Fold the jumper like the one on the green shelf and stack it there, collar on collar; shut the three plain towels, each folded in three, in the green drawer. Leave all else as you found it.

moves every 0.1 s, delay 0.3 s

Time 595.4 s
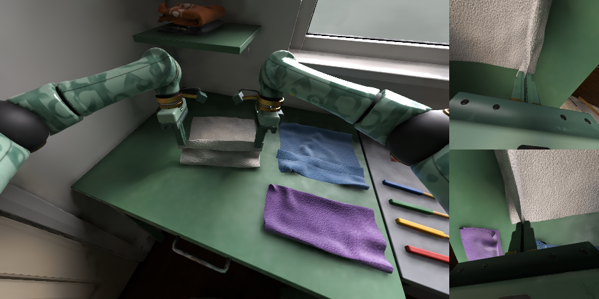C548 R529595341492598481503519598003e584544298 L468595344506598481495481402002e411544304 E505548

R501518509495500500500 L501518509495500501500
R500515507496500500500 L500515506496500501500
R500511504498500500500 L500510504498500500500
R500506501 L500505502
hold
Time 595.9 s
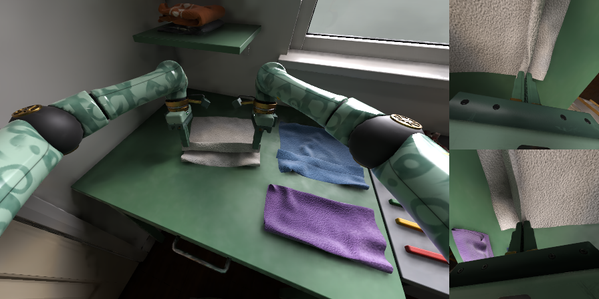C548 R530604348492595470502530595003e571548300 L468604350505595470494470405002e422549308 E505548

R500500500
L500500499
hold
hold
hold
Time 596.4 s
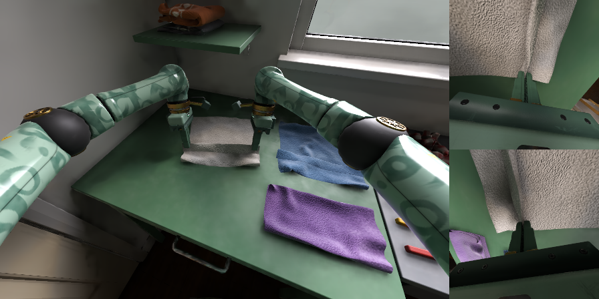C547 R530606349492595470502531595003e566549300 L468606351506595469494470405002e425550308 E505548

L500499500
R501499499
L501498500
hold
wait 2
R500499500500500500520 L500500499500500500520
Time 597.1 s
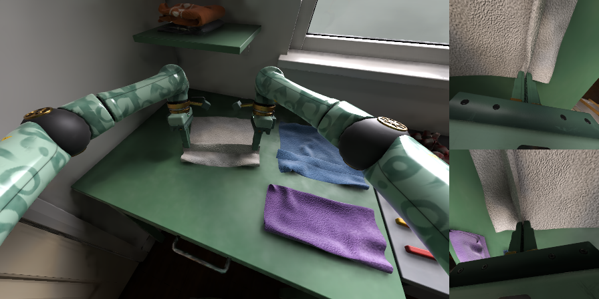C547 R530606349492595470502531595003e567550300 L468606351506595469494470405002e425550308 E505548

hold
hold
hold
R500500499
hold
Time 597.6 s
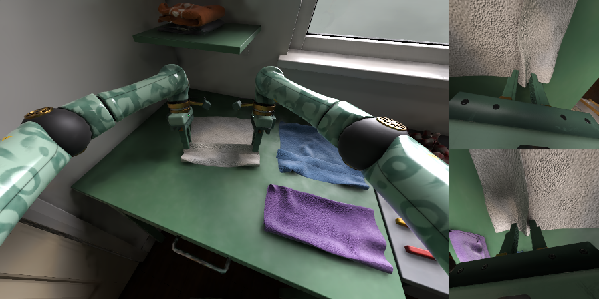C547 R530606349492595470502531595023e566549300 L469606351506595469494470405022e425550308 E505548

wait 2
R500499505501500500500 L500499505
R500498510502500500500 L500498511502500500500
R500495514504500500500 L500496514505500500500
R500492515507500499500 L500493515507500500500
R500487512510500499500 L500487512509500500500
R500483508512501499500 L500483507511499500500
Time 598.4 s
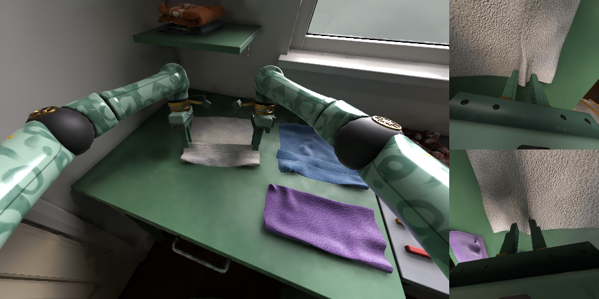C548 R530606351492595471502530595023e563549301 L468606354506595470494470405022e427550309 E505548

R501481504512501498500 L500481503513499500500
R500481500512501498500 L500481500512499501500
R499481496512501498500 L499481497512499501500
R500481494511501498500 L500482494511499501500
R500484493508500499500 L500484493509500501500
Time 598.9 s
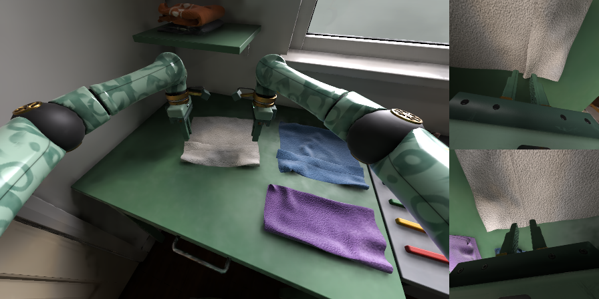C547 R530599357494599488503512599023e570545301 L469600359505599487495488401022e422547308 E505548

R500489493506500499500 L500488493506500500500
R500494495 L500494496503500500500
R499497498
L500499499
hold
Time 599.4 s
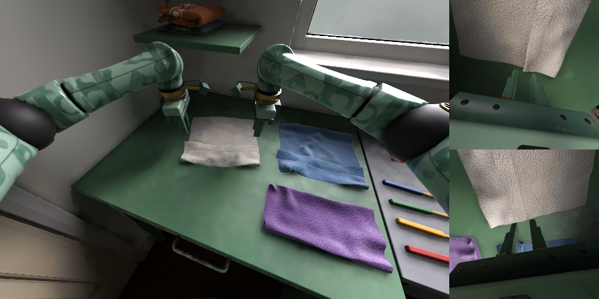C547 R530591354497600506505494600023e582542299 L469591357504600506496506400022e413544305 E505548

E499501
E487502
E464503
E433505
E403507
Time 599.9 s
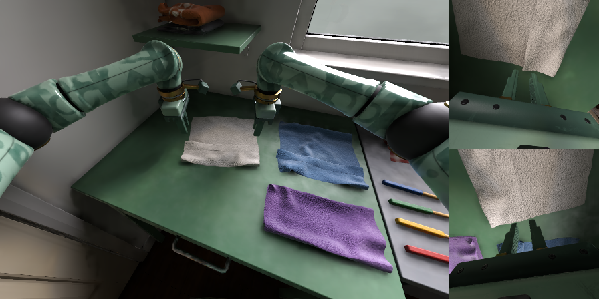C548 R529591354497600506504494600023e582541299 L468591356504600506496506400022e413543305 E505548

E376509
E355511
E342512
E338513
E342512
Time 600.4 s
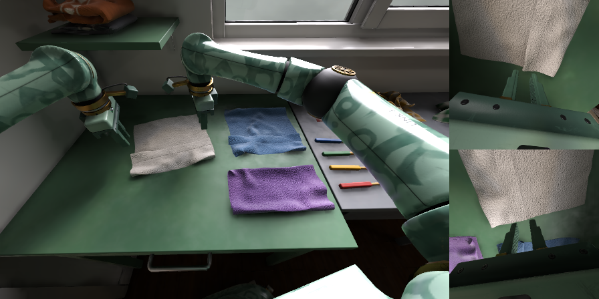C550 R475590354495600505461494592023e546541327 L419590330501600507539506408022e391543259 E479550

E353511
E374510
E401508
E433505
hold
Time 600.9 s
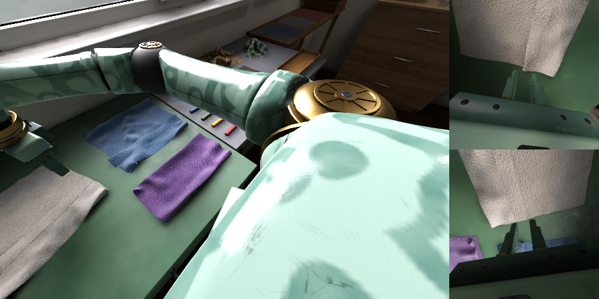C553 R395589294493600499406494532023e463540329 L376589236495600505594506468022e409542168 E431554

hold
hold
hold
hold
hold
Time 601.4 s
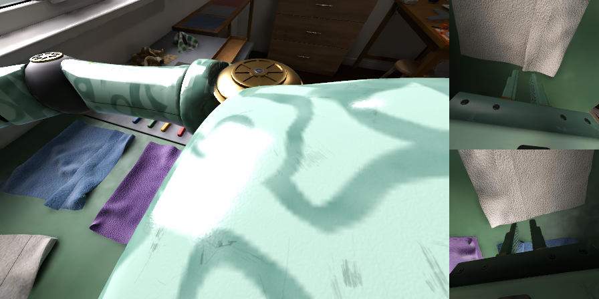C554 R383589260494600497400494503023e437539313 L381589199494600504600506497022e433541144 E414555

hold
E505500
E521497
E548492
E578486
E608480
E632476
E651472
